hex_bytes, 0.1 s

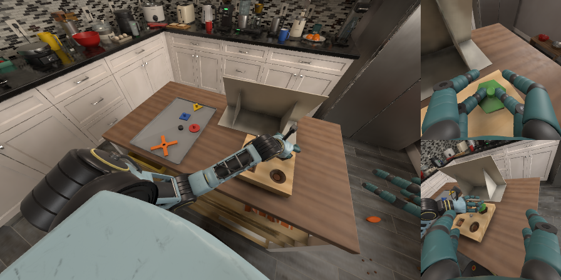R 430 320 124, -12 47 87, 96 29 -2, 112, tips 19 -66 131, 19 66 131, -19 66 131, -19 -66 131. L 320 472 353, 69 56 46, 56 0 -83, 36, tips 19 26 131, 19 -26 131, -19 -14 132, -19 13 132. Base. Head 35 51. Camera 1433, 0 78 63, 100 0 0

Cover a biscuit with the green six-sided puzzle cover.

8008008008008008000008008008008008008008008008008008008007FB802801800800800AF1800800800800800800800800800800800800800800800800800
